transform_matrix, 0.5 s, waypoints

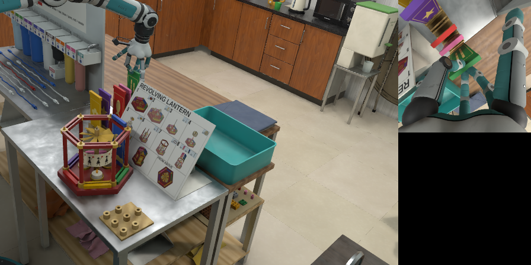R 801 10 1063, 2 23 -97, 100 -6 0, 8, tips 0 -12 146, 100 -33 140, 6 10 146, -6 10 146, -95 -31 143. Base. Camera -258 -1159 1715, 70 51 -50, 65 -75 14
matrix: 0.059 0.998 0.018 0.801 0.971 -0.062 0.232 0.010 0.233 0.004 -0.972 1.063; gripper: 0.008; thumb: 0.000 -0.012 0.146; index: 0.100 -0.033 0.140; middle: 0.006 0.010 0.146; ring: -0.006 0.010 0.146; little: -0.095 -0.031 0.143
base: 0.000 0.000 0.000

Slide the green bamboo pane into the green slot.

matrix: -0.107 0.994 0.013 0.786 0.970 0.102 0.219 0.006 0.217 0.036 -0.976 1.183; gripper: 0.007; thumb: 0.000 0.013 0.128; index: 0.100 -0.032 0.141; middle: -0.005 -0.010 0.131; ring: 0.005 -0.010 0.130; little: -0.089 -0.029 0.145
